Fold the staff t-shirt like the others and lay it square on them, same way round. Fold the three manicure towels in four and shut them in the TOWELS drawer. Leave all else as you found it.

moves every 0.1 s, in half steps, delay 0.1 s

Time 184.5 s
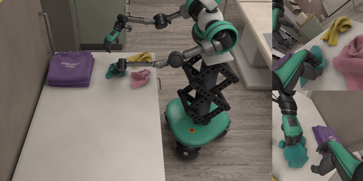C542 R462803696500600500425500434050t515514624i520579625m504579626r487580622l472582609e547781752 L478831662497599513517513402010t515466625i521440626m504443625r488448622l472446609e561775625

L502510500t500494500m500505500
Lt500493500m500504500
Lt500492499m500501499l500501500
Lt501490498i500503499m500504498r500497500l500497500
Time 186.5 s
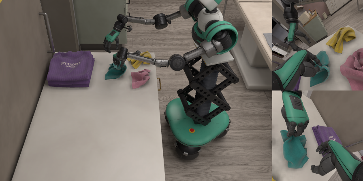C542 R461803696500600500425500434050t515514624i520579625m504579626r487580622l472582609e547781752 L478810661497599510523511403000t509455623i520445625m500445627r487451621l473449609e563776619

L503430487498486499500l500501500
L502432485498486499500
L502434485498484499500
L502434485498484499500
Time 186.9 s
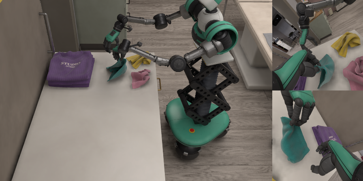C542 R461803696500600500425500434050t515514624i520579625m504579626r487580622l472582609e547781752 L479795658497600509534509406000t509455623i520445625m500444627r487450622l472450609e563774615

L504432483500484498500e498478476
L506432482500482500500e499472465
L507436480500480500500e502476468
L509434479500480500500
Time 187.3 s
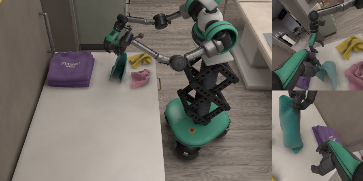C542 R461803696500600500425500434050t515514624i520579625m504579626r487580622l472582609e547781752 L479781654497600507546508412000t509455623i520445625m500443627r487450622l473450609e563770610

L511436477500480498500
L510436475500482498500t511462478
L510436475500482500500
L513436472500480500500
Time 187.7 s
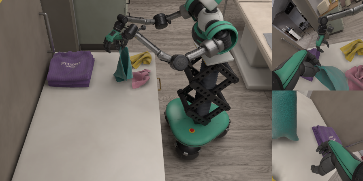C542 R461803696500600500425500434050t515514624i520579625m504579626r487580622l472582609e547781752 L481767649496600507558508419000t509455623i520445625m500443628r487450622l473450609e563765605

L512442474500482500500
L509456479500486500500
L507472488500490500500
L503486495
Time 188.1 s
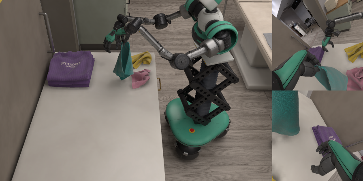C542 R461803696500600500425500434050t515514624i520579625m504579626r487580622l472582609e547781752 L483756643495600506568508427000t509455623i520445625m500443628r487450622l473450609e563761602

hold
hold
hold
hold
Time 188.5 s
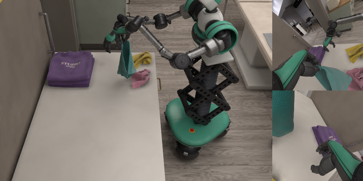C542 R461803696500600500425500434050t515514624i520579625m504579626r487580622l472582609e547781752 L484754643495600506570508429000t509455623i520445625m500443628r487450622l473450609e563760602

hold
hold
hold
hold
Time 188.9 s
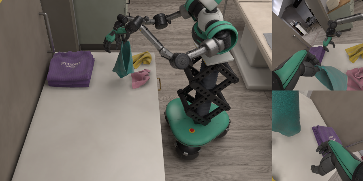C542 R461803696500600500425500434050t515514624i520579625m504579626r487580622l472582609e547781752 L484754643495600506570508429000t509455623i520445625m500443628r487450622l473450609e563760602

hold
hold
hold
hold
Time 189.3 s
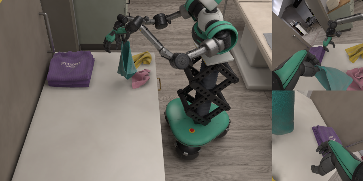C542 R461803696500600500425500434050t515514624i520579625m504579626r487580622l472582609e547781752 L484754643495600506570508429000t509455623i520445625m500443628r487450622l473450609e563760602

hold
hold
hold
hold
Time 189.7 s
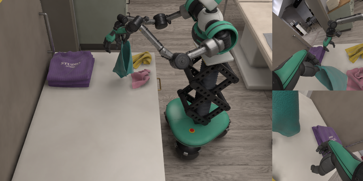C542 R461803696500600500425500434050t515514624i520579625m504579626r487580622l472582609e547781752 L484754643495600506570508429000t509455623i520445625m500443628r487450622l473450609e563760602

hold
hold
hold
hold
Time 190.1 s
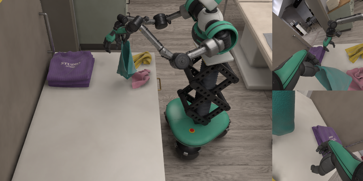C542 R461803696500600500425500434050t515514624i520579625m504579626r487580622l472582609e547781752 L484754643495600506570508429000t509455623i520445625m500443628r487450622l473450609e563760602

hold
hold
hold
hold
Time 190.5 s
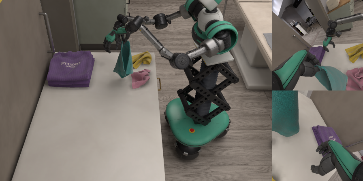C542 R461803696500600500425500434050t515514624i520579625m504579626r487580622l472582609e547781752 L484754643495600506570508429000t509455623i520445625m500443628r487450622l473450609e563760602

hold
hold
hold
hold
